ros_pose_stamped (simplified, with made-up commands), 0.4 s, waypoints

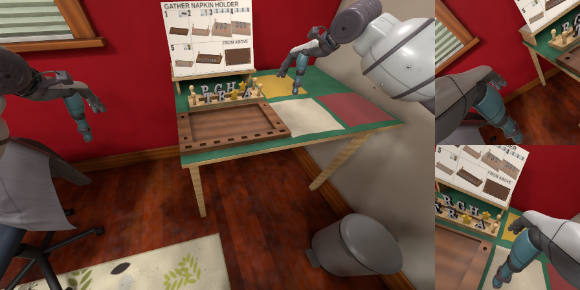R 798 -443 154, 2 15 -99, 99 -11 1, 119, tips 21 -14 152, 30 130 154, 6 130 155. L 731 279 135, 0 0 -100, -100 0 0, 119, tips 22 14 152, 30 -130 154, 6 -130 154. Base. Camera 257 -18 459, 65 -15 -75, -23 -97 0
right_pose: {position: {x: 0.7983, y: -0.4434, z: 0.1537}, orientation: {x: -0.742, y: -0.666, z: -0.060, w: 0.048}}
right_gripper: {position: 0.1190}
right_thumb: {thumb_x: 0.0213, thumb_y: -0.0136, thumb_z: 0.1519}
right_index: {index_x: 0.0299, index_y: 0.1296, index_z: 0.1536}
right_middle: {middle_x: 0.0057, middle_y: 0.1303, middle_z: 0.1545}
left_pose: {position: {x: 0.7305, y: 0.2786, z: 0.1353}, orientation: {x: -0.707, y: 0.707, z: 0.001, w: 0.000}}
left_gripper: {position: 0.1190}
left_thumb: {thumb_x: 0.0215, thumb_y: 0.0136, thumb_z: 0.1519}
left_index: {index_x: 0.0299, index_y: -0.1296, index_z: 0.1536}
left_middle: {middle_x: 0.0058, middle_y: -0.1301, middle_z: 0.1545}
base: {forward: 0.0000, left: 0.0000, turn_left: 0.000}

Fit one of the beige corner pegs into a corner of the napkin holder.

right_pose: {position: {x: 0.8905, y: -0.3830, z: 0.1656}, orientation: {x: -0.706, y: -0.709, z: -0.001, w: 0.002}}
right_thumb: {thumb_x: 0.0212, thumb_y: -0.0135, thumb_z: 0.1519}
right_index: {index_x: 0.0300, index_y: 0.1295, index_z: 0.1536}
left_pose: {position: {x: 0.7305, y: 0.2786, z: 0.1352}, orientation: {x: -0.707, y: 0.707, z: 0.000, w: 0.000}}
base: {forward: 0.0001, left: 0.0000, turn_left: 0.000}
